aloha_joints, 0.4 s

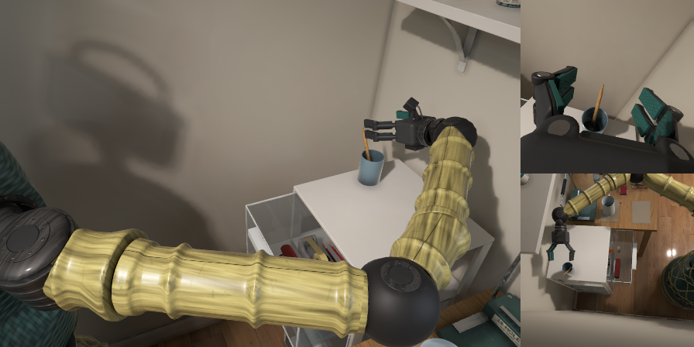R joints 104 80 76 77 156 55 -75, 814 -645 1085, 62 70 -34, 75 -66 1, 99. Torso joints 597. Camera -159 -700 1605, 73 32 -60, 40 -92 0
[1.824, 1.396, 1.321, 1.342, 2.729, 0.954, -1.305, 0.88, 0.597]

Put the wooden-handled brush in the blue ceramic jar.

[1.850, 1.404, 1.329, 1.330, 2.712, 0.990, -1.280, 0.89, 0.597]
